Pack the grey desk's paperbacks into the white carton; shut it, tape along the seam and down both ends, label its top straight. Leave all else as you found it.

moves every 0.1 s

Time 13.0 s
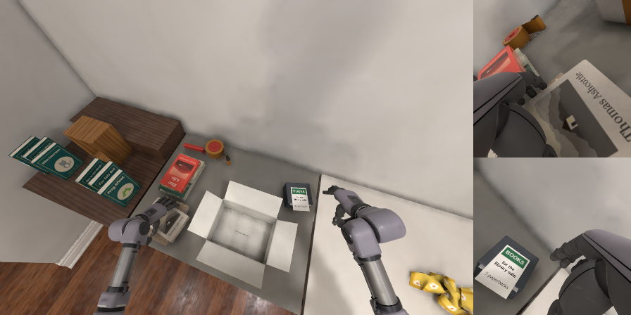C558 R589671297498600500506500600096t515488623i526605624m505606625r484606622l460602603e595646195 L414717298500600499449499414096t515536608i528373610m505373611r482373607l456379587e412652201 E500558

L500502499501500500500t500499500i500503502m500501501r500501501
Lt500499500i499506505m500505504r500504504l501503503
Lt500499500
Lt499500500i499505504m500505504r501505504l501503503
Lt499500500i499506504m500504504r501506504l501502503
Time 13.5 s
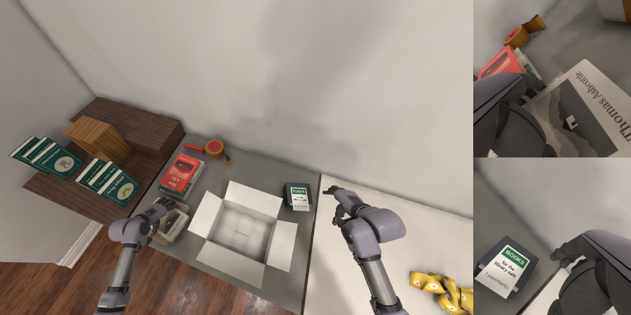C558 R589671297498600500506500600096t515488623i526605624m505606625r484606622l460602603e595646195 L414717298500600499449499414096t515536608i528379615m505378615r482377611l457382590e412652201 E500558

L501501499t500499500i499506504m500504504r501505504
Lt500499500i500501500m500505503r501505504l501503503
Lm500506503r500505503l501505504
Lm500506503r501506503l501505504
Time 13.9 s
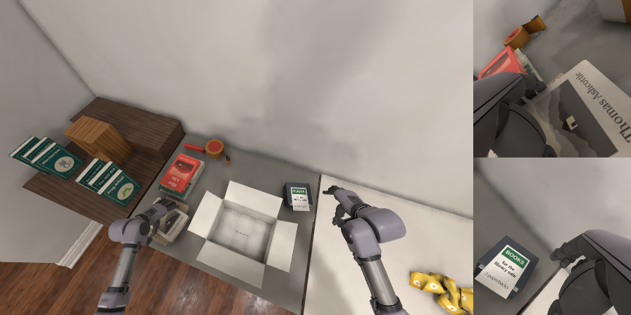C558 R589671297498600500506500600096t515488623i526605624m505606625r484606622l460602603e595646195 L414717298500600500449500414096t515536608i527382616m505384619r483384616l458386594e412652201 E500558

Li500499500m500505503r501505503l501504504
Lt500497503i500501501m500500499r500501500l501505504
Lt500494504i500503501r500501500
L500502498500499500500
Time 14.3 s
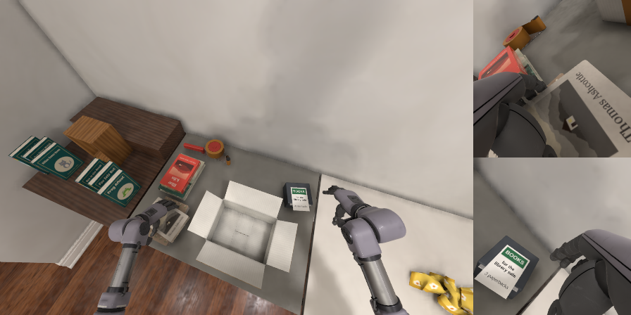C558 R589671297498600500506500600096t515488623i526605624m505606625r484606622l460602603e595646195 L414717298500600500449500414096t515536608i527382616m505384620r483385617l459392599e412652201 E500558

L500502499500495500500t500495503m500501500r500501500
L499502499500490500500i500501501m500502501
L499502499501486499500
L499502498501484499500t502496503
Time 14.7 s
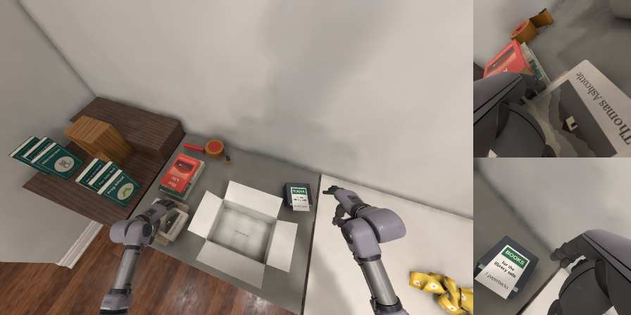C558 R589671297498600500506500600096t515488623i526605624m505606625r484606622l460602603e595646195 L414717299500600500459500409096t513535608i527382616m505384619r483384616l459392599e414653199 E500558

L499502498500482500500t503496503r500501501
L500502499500482500500
L500502499501482500500r500502501
L499502498501482500500r500503501
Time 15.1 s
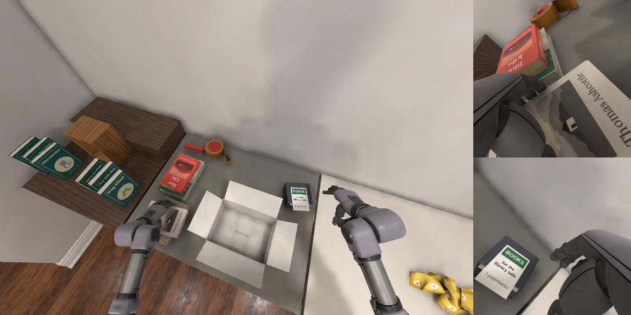C558 R589671297498600500506500600096t515488623i526605624m505606625r484606622l460602603e595646195 L413717299500600500481500402096t514535608i527382617m505384619r483383616l459392599e419654197 E500558

L499502498501481500500
L500502499501482500500i500501500l499500500
L500502500500482500500t503496503
L499502499500482500500r500502501
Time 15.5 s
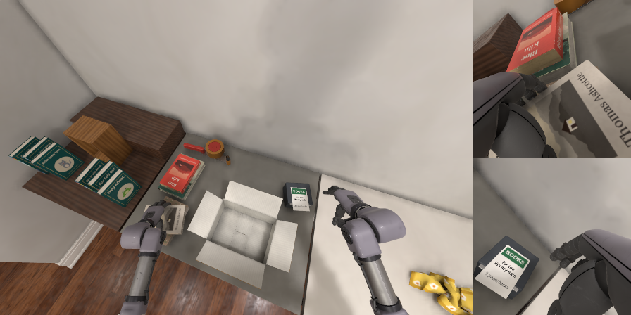C558 R589671297498600500506500600096t515488623i526605624m505606625r484606622l460602603e595646195 L412717298500600499504499400096t514535608i527383617m505384620r483384616l459392599e424656196 E500558

L499502499501481500500
L499502499501481500500
L499502499501481500500t502497502r500503501
L499502499501482500500r500503501
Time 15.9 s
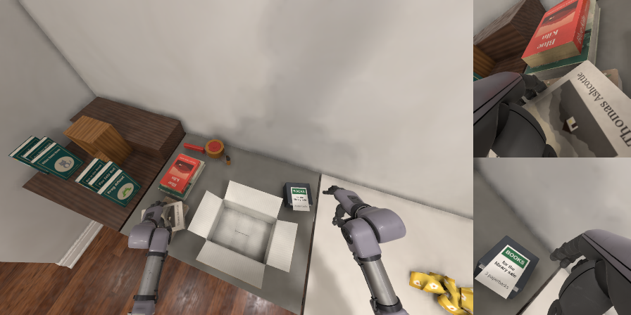C558 R589671297498600500506500600096t515488623i526605624m505606625r484606622l460602603e595646195 L412717298500600500528500404096t515535608i527383616m505384620r483384616l459392599e430656196 E500558

L499502499501483500500r500503501
L499502499500486501500t502497502m500501500r500502501
L500502500500491501500t501499501r500501500
Lt500501500i500499500m500499500r500499500
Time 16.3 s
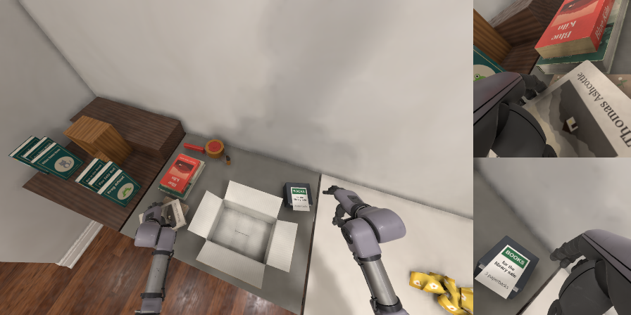C558 R589671297498600500506500600096t515488623i526605624m505606625r484606622l460602603e595646195 L411717298500600499544499410096t515536608i527383617m505384619r483384616l459392599e434657197 E500558

L500502499501498500500i500499499m500499499r500499499l500499499
Lt501501500i500498499m500498499r500499499l500498499
Lt501500499i500498498r500498499
L500499499i500497498m500497498r500498498l499498498
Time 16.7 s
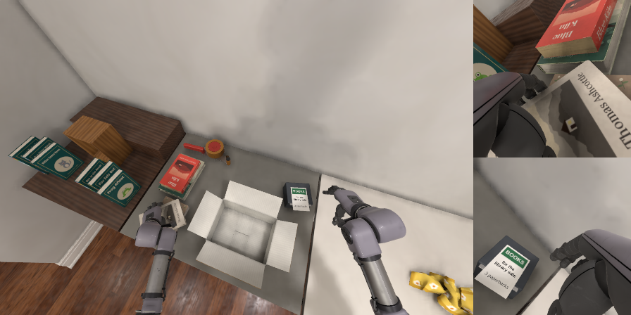C558 R589671297498600500506500600096t515488623i526605624m505606625r484606622l460602603e595646195 L411717298500600500545500411096t514537607i527381615m505383619r483382615l458390598e434657197 E500558

L500492499t501500499
L500483499i500499499r500499499
L499475500i500499499r500499499
L499471500i500496497m500497498r500497498l499496497
